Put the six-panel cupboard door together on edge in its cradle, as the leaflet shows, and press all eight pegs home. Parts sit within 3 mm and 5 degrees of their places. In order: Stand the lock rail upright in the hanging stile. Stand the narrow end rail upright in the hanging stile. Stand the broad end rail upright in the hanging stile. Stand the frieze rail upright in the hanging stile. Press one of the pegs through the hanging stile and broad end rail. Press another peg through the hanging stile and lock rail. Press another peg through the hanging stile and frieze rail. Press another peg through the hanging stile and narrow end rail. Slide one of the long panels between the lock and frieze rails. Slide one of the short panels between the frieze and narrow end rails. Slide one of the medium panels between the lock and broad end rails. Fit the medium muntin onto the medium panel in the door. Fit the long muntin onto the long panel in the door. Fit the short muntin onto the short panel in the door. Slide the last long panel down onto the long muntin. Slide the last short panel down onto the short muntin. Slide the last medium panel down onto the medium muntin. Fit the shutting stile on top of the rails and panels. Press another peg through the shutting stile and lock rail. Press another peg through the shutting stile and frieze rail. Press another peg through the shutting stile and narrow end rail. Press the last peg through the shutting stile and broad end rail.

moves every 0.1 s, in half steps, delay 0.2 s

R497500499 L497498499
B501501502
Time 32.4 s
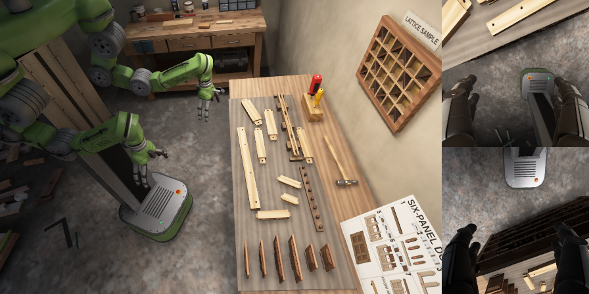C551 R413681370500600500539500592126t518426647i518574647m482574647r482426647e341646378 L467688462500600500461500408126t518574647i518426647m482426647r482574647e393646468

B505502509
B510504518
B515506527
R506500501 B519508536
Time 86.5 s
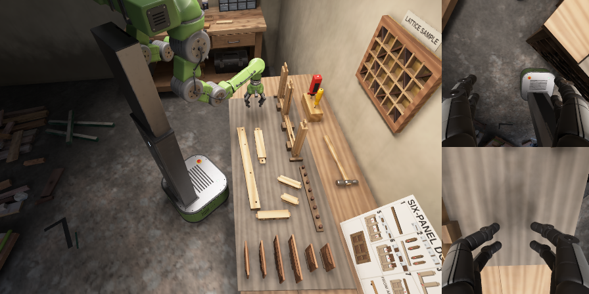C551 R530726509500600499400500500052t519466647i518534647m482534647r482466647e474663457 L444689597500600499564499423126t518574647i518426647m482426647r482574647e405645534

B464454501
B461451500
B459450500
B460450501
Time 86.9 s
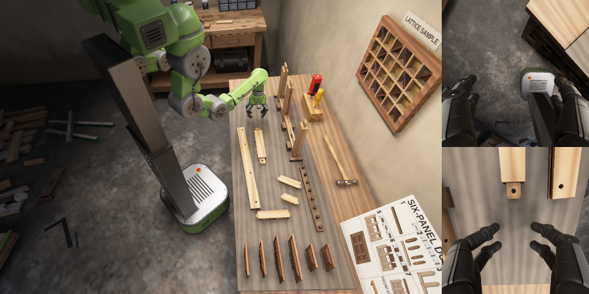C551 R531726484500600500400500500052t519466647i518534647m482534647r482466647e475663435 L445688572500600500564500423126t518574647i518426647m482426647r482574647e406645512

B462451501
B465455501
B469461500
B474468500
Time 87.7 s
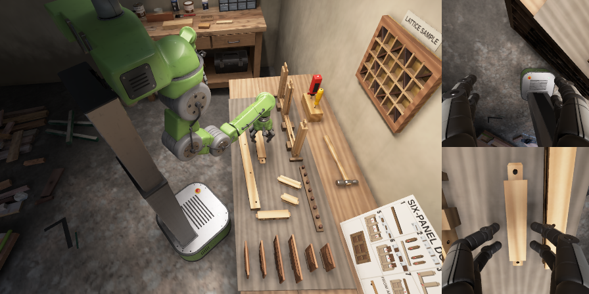C551 R532726440500600501400500500052t519466647i518534647m482534647r482466647e476663389 L446688528500600500564501424126t518574647i518426647m482426647r482574647e407646465

hold
hold
hold
hold
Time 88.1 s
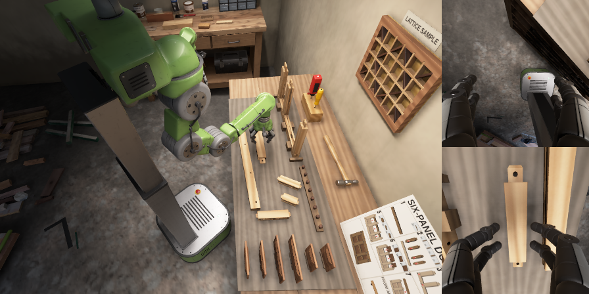C551 R533726440500600500400500500052t519466647i518534647m482534647r482466647e476663386 L446689527500600500565500424126t518574647i518426647m482426647r482574647e407645463

hold
hold
hold
hold
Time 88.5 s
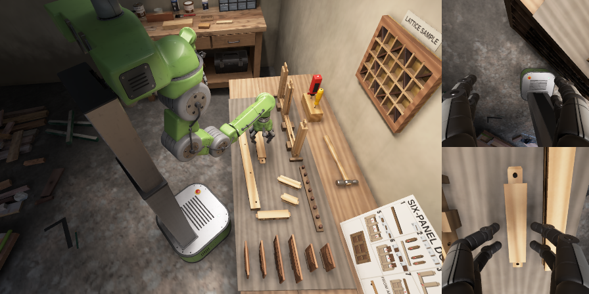C551 R532726439500600500400500500052t519466647i518534647m482534647r482466647e476663386 L445688526500600500565500424126t518574647i518426647m482426647r482574647e407645463

R496514505
R494532506
R496544505
R498546504
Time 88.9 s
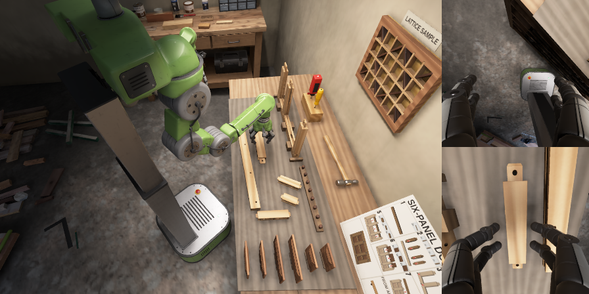C551 R532727440500600500400500500052t519466647i518534647m482534647r482466647e476664387 L446688527500600500565500424126t518574647i518426647m482426647r482574647e407645463

R497538499
R499524498
R499512498
hold
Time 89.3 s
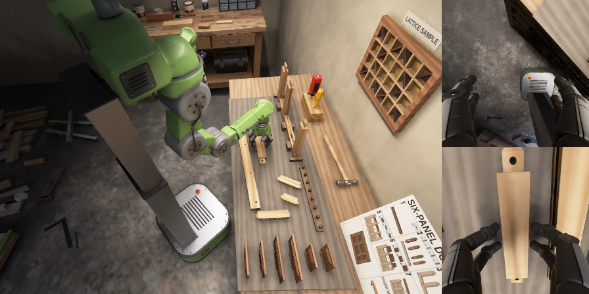C551 R532738441499600500400499500052t519466647i518534647m482534647r482466647e477666387 L446688527500600500565500424126t518574647i518426647m482426647r482574647e407645463

hold
R499498498500498500500t500503500i500497500m500497500r500503500
Rt500509500i500491500m500491500r500509500
Rt500506500i500494500m500495500r500505500
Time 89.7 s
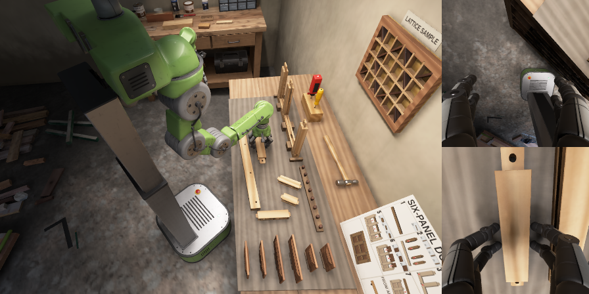C551 R532739441500600500400500500052t519466647i518534647m482534647r482466647e477667387 L445688527500600500565500424126t518574647i518426647m482426647r482574647e407645463

Rt500509498i500488497m500488497r500512497
Rt500509498i500487497m500487497r500513497
Rt500506498i500492498m500491498r500508498
Rt500506498i500492498r500507498
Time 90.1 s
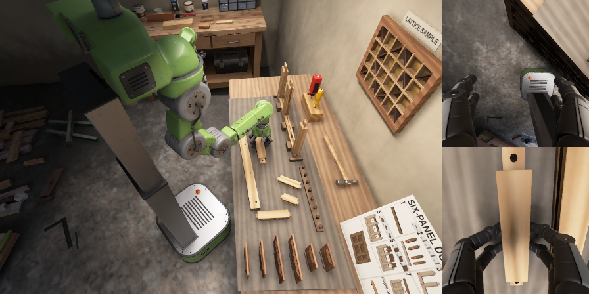C551 R532739441500600500400500499037t519474646i518527646m482527646r482474646e477666387 L446688527500600500565500424126t518574647i518426647m482426647r482574647e407645463

Ri500491498m500491498r500509498
Rt500507498i500489497m500489497r500510497
Rt500508498i500488497m500488497r500512497
Rt500509497i500486496m500487496r500513496
R499498498t500510497i500485496m500485496r500514496
R499492498t500511497i500484496m500484496r500515496
R499484498t500512497i500483495m500483495r500517495
R500470500497496495500t500513496i500482494m500482494r500518494
R504458502492492491500t500514496i500480494m500481494r500519494
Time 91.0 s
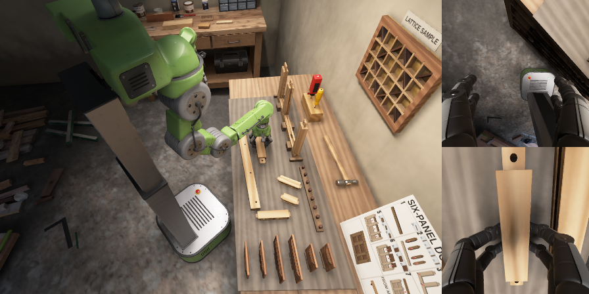C551 R532738441499600500400499499035t519475646i518525646m482525646r482475646e477666387 L446688527500600500565500424126t518574647i518426647m482426647r482574647e407645463

R512452504484482482500t500514495i500479493m500479493r500520494
R519452507476472473500t500515495i500478492m500478492r500521493
R528452511468466468500t500516495i500477492m500477492r500522493
R536452513465462463500t500517494i500475491m500476491r500523492
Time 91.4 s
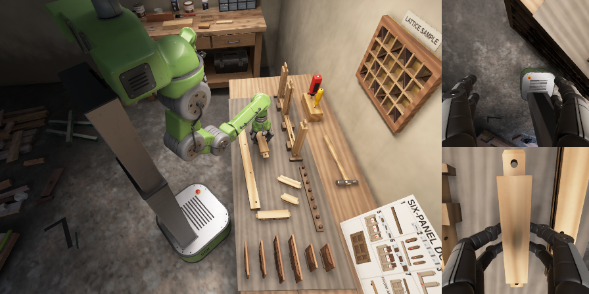C551 R534729441511599492401510488034t519475646i518525646m482525646r482476646e476664388 L445688527500600500565500424126t518574647i518426647m482426647r482574647e407645463

R542454511463462460500i500474490m500474490r500524491
R544454510463462460500t500518493i500473489m500473489r500525490
R546454509463462460500
R548456508463462460500t500520492i500471488m500471488r500527489
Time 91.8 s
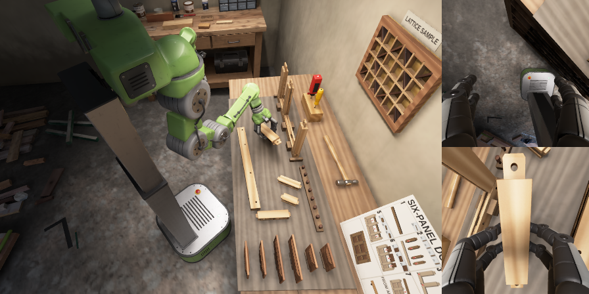C551 R543719444542587474415529456033t519476646i518525646m482525646r482476645e476661394 L446688527500600500565500424126t518574647i518426647m482426647r482574647e407645463

R546458506463462460500t500521492i500470487m500470487r500529488
R546458506463462460500i500468487m500468487r500530488
R547462504463462460500t500522491i500467486m500467486r500531487
R547466504463462460500t500523491i500466485m500466485r500532486
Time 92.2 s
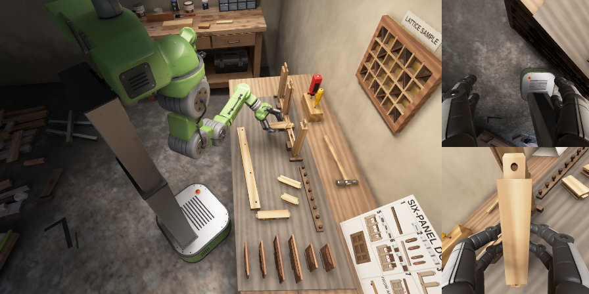C551 R554709445570564469438534429033t519476646i518525646m482525646r482477645e474661396 L445688527500600500564500424126t518574647i518426647m482426647r482574647e407645463

R546470502463462460500t500524490i500465484m500465484r500533485
R545476500463464460500
R541484498464464461500t500526489i500463483m500463482r500535484
R536494497466466465500
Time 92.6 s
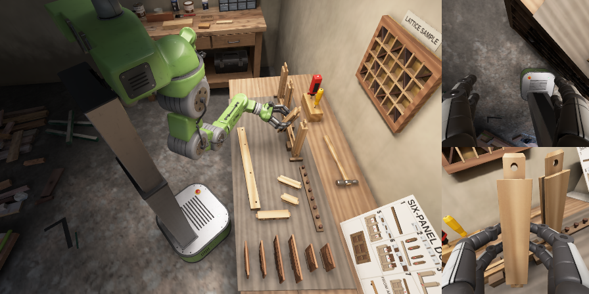C551 R566700447594528481474522406033t519476646i518525646m482525646r482477645e473665393 L445688527500600500565500424126t518574647i518426647m482426647r482574647e407645463

R526504496474474474500
R515506498484484482500
R507504496492492491500
hold
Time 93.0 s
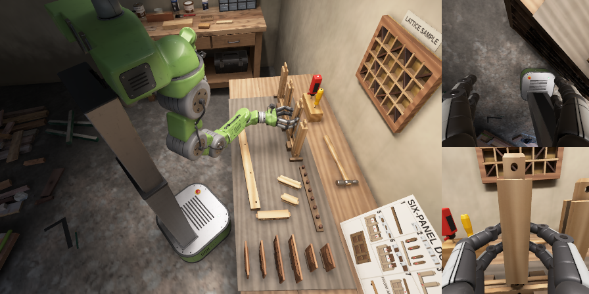C551 R573698448600504497497504400033t519476646i518525646m482525646r482477645e472668388 L446688527500600500565500424126t518574647i518426647m482426647r482574647e407645463

hold
R499498498
hold
R499502498
R498506501
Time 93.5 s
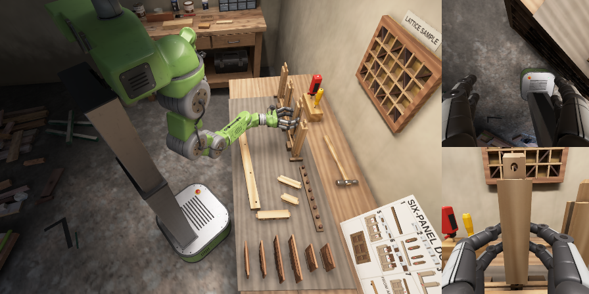C551 R574698448600500500500500400033t519476646i518525646m482525646r482477645e472669388 L445688527500600500565500424126t518574647i518426647m482426647r482574647e407645463

R498512501
R499518498
R499526498
R499528498501500497500
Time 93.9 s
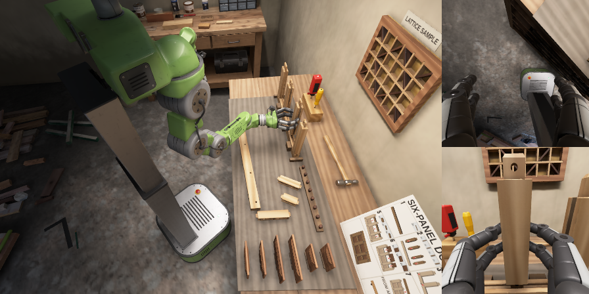C551 R574700448600500500500500400033t519476646i518525646m482525646r482477645e472669389 L446688527500600500565500424126t518574647i518426647m482426647r482574647e407645463

R499526498
R502520499
R501510497
hold
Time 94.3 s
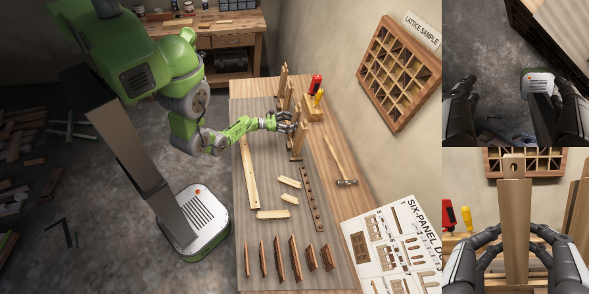C551 R574706448600499500500500400033t519476646i518525646m482525646r482477645e474670391 L445688527500600500564500424126t518574647i518426647m482426647r482574647e407645463

R501510497
hold
hold
R500502496
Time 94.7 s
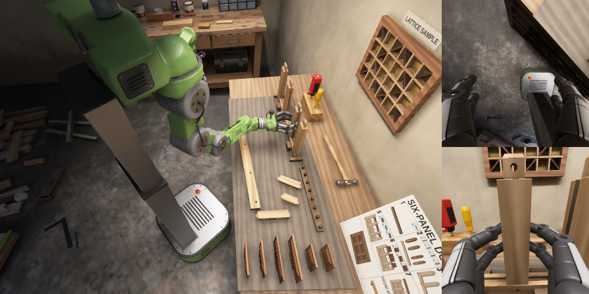C551 R574706449600499500500500400033t519476646i518525646m482525646r482477645e474670392 L445688527500600500564500424126t518574647i518426647m482426647r482574647e407645463

R500492496
R500474496
R500458496
R500462496502498499500
